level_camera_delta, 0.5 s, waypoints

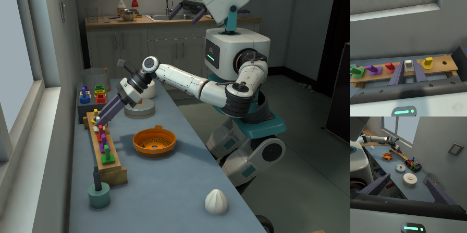R 35 208 1619, -51 42 -75, -85 -11 52, 128. L -257 447 907, -71 65 -26, -34 0 94, 31. Base. Camera 546, 0 43 90, 100 0 0

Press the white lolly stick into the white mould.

R500500500 L499498500500500500470 B500500500
